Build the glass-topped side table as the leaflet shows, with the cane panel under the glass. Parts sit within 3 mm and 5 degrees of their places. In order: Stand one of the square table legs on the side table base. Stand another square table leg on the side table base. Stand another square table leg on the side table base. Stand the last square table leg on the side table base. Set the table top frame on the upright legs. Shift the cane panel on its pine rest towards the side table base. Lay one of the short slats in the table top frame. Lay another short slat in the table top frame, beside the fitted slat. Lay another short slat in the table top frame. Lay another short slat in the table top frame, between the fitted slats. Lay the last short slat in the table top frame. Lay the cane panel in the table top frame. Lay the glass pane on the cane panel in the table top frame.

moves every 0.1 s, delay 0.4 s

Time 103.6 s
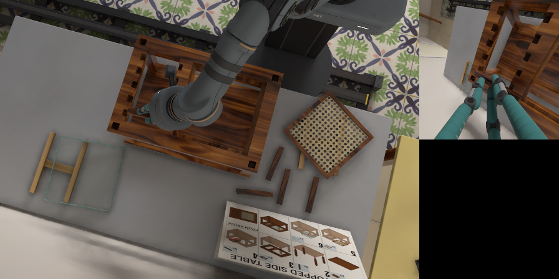C581 R456760309450586512562525575021e527671343

hold
R503502497499500500500
R506505495
R505506495
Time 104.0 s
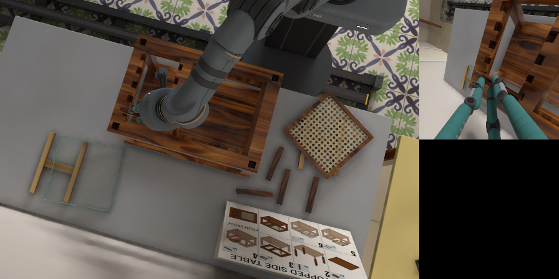C581 R452766310450585514564526573021e522676341

R502506498
R499506500
R499505501
R498504501
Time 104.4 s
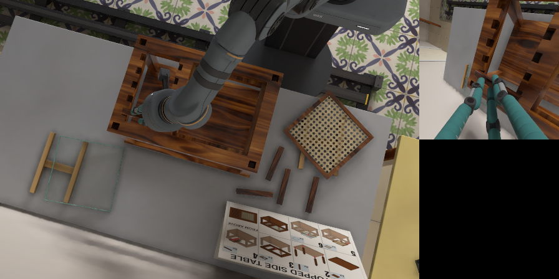C581 R454767309450586513564526572021e522676341

R497502500500500501500
R498502500500500503500
R500502500501500504500
R501502500501500505500
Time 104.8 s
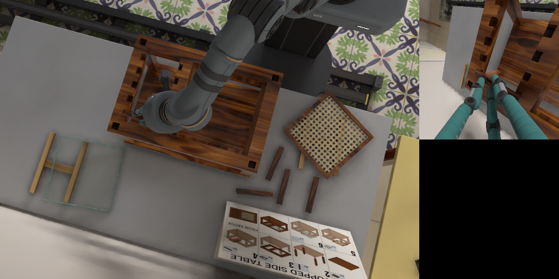C581 R453769309450586513564526573021e522677340

R501503500501500504500
R501503500502501504500
R502502500502501505500
R501501499
